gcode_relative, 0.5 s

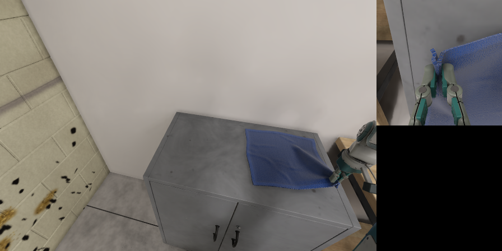R 466 -214 100, 0 0 -100, -10 99 0, 4. Base. Camera 23 177 612, 73 21 -65, 28 -96 0

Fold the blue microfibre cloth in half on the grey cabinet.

G91 G1 X-10.2 Y81.6 Z44.5 A-8.0 B-0.7 C0.2 S0.0
